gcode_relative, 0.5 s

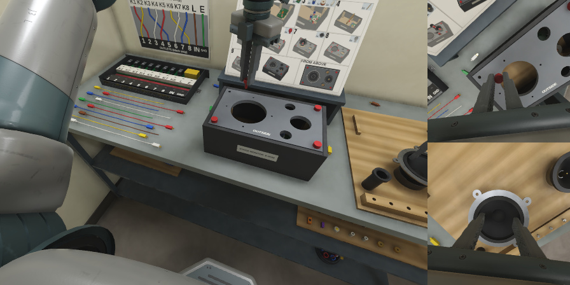R 601 -431 881, 0 0 -100, -70 -72 0, 62. L 656 109 1002, 0 -1 -100, -49 -87 1, 18. Base. Camera 129 25 1322, 60 22 -77, 34 -94 0

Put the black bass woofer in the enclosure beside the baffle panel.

T1 G91 G1 X-0.3 Y0.4 Z-1.6
T2 G91 G1 X0.0 Y0.0 Z0.0 A0.0 B0.0 C0.0 S0.0
